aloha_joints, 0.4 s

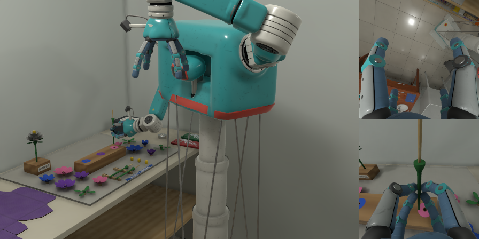R joints -40 48 -31 106 -59 -79 -90, 121 -577 944, 49 -82 -28, -69 -17 -70, 11, tips 0 -12 123, 12 0 122, 0 12 123, -13 0 122. L joints 89 72 -55 99 -71 111 -38, 424 313 1393, 0 0 -100, 0 -100 0, 126, tips 0 73 123, 73 0 123, 0 -73 123, -73 0 123. Torso joints 673. Base. Camera 1009 1225 1590, -55 -78 -29, -82 57 0
[1.555, 1.264, -0.955, 1.735, -1.245, 1.940, -0.666, 1.00, 0.000, 0.073, 0.123, 0.073, 0.000, 0.123, 0.000, -0.073, 0.123, -0.073, 0.000, 0.123, -0.701, 0.843, -0.534, 1.844, -1.038, -1.376, -1.577, 0.09, 0.000, -0.012, 0.123, 0.012, 0.000, 0.122, 0.000, 0.012, 0.123, -0.013, 0.000, 0.122, 0.673, 0.000, 0.000, 0.000]

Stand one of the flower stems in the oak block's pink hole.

[1.555, 1.264, -0.955, 1.735, -1.245, 1.940, -0.666, 1.00, 0.000, 0.073, 0.123, 0.073, 0.000, 0.123, 0.000, -0.073, 0.123, -0.073, 0.000, 0.123, -0.701, 0.857, -0.557, 1.779, -1.111, -1.370, -1.549, 0.07, 0.000, -0.012, 0.122, 0.012, -0.001, 0.122, 0.000, 0.010, 0.122, -0.012, 0.000, 0.122, 0.673, 0.000, 0.000, 0.001]
